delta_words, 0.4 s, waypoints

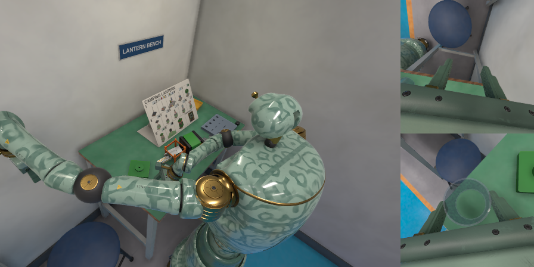R -36 842 490, -54 82 -19, -34 0 94, 78. L -443 668 402, 0 100 0, -81 0 58, 54. Base. Camera 923, 14 67 73, 98 -20 0

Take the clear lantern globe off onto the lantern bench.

R right 1 down 8 tipaway 0 close 22 L right 0 B500500500
